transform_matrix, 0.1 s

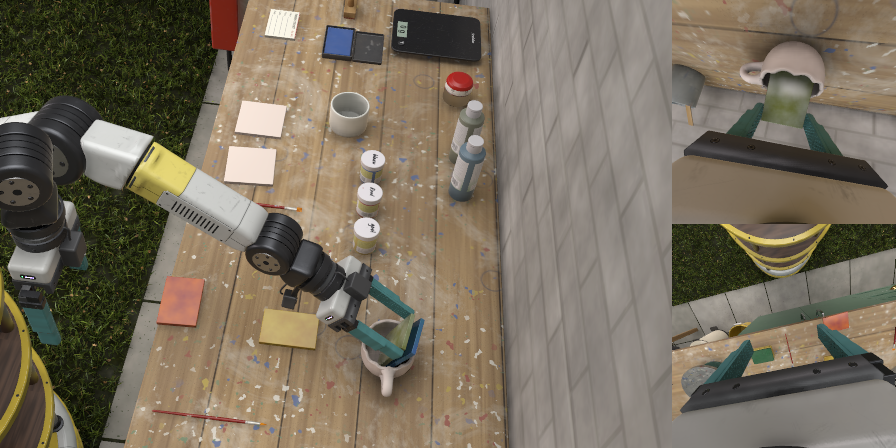R 506 -84 295, 0 0 -100, 0 100 0, 110. L 985 46 101, 83 -16 -54, 19 98 0, 69. Camera 861 -637 1211, 0 63 -78, 99 10 7
right matrix: -1.000 0.000 -0.002 0.506 0.000 1.000 -0.001 -0.084 0.002 -0.001 -1.000 0.295; gripper: 0.110
left matrix: -0.528 0.193 0.827 0.985 0.107 0.981 -0.161 0.046 -0.842 0.003 -0.539 0.101; gripper: 0.069

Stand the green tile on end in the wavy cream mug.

right matrix: -1.000 0.000 -0.001 0.506 0.000 1.000 -0.001 -0.084 0.001 -0.001 -1.000 0.295
left matrix: -0.532 0.194 0.824 0.986 0.106 0.981 -0.162 0.046 -0.840 0.001 -0.543 0.100; gripper: 0.060
